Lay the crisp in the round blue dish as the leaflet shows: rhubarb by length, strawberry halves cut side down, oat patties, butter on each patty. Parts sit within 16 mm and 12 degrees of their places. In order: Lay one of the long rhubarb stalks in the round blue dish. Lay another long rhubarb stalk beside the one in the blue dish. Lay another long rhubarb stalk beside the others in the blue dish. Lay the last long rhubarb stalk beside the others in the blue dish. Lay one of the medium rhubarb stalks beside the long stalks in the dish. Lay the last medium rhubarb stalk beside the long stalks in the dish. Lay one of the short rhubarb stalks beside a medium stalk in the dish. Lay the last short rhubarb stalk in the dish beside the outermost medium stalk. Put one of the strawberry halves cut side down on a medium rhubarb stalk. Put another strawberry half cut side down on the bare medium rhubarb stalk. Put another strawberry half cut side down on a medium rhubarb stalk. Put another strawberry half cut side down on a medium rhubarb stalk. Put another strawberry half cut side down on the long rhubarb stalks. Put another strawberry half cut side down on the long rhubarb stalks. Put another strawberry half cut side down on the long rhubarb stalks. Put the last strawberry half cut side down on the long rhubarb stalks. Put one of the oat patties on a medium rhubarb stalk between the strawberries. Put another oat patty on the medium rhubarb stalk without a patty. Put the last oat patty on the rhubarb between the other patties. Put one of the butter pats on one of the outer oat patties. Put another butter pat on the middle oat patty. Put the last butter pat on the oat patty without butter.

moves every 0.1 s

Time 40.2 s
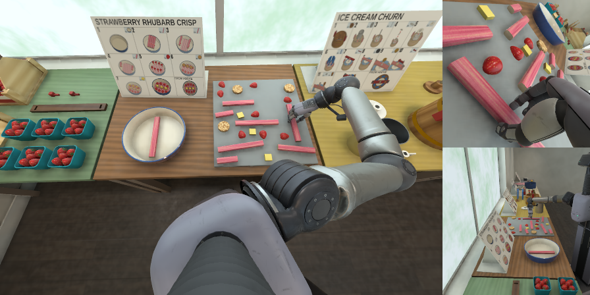C567 R581637339500600500400500497013t513521605i513556606m505537562r492534555e600587269 E474567

Rt500502500
Rt500504499i501494498
Rt501509498i502491497m500500498r500500498
Rt501513496i502488496m500500497
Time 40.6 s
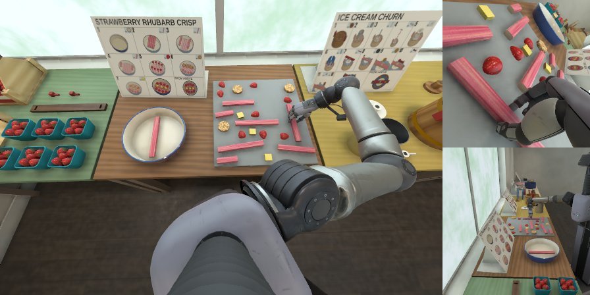C567 R581637339500600500400500497011t513522605i513554606m505537562r492534555e600587269 E474567

R499497500r500500497
R499493500t500513496i501488496m500500497
R499488500t501512497r500500498
R499482500m500500497r500500498
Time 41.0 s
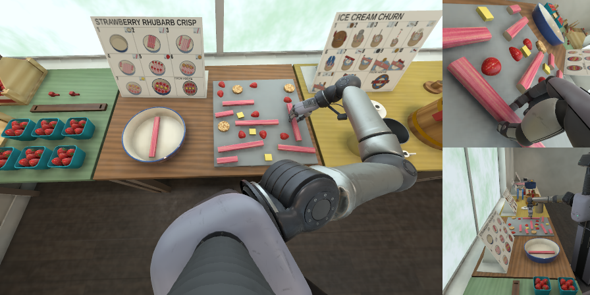C567 R581635339500600500400500497010t513523604i513554605m505537558r492534552e600587269 E474567

R492476499
R480471497500500502500m500500497r500500498
R465472495500500504500
R450477494499500505500m500500498r500501498
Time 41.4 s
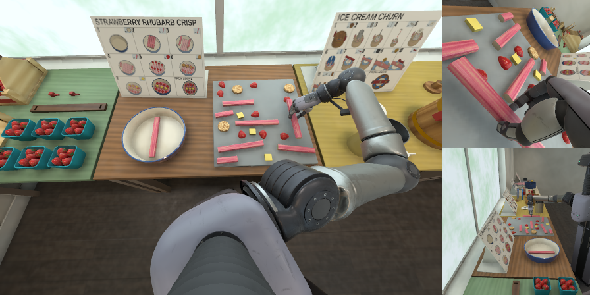C567 R576627338498600500400498497010t513522604i513553605m505537555r492534550e600586269 E474567

R439484493499500506500
R433489492499500506500m500501498r500501498e499503502
R431493491500500507500e498504504
R431496491500500507500
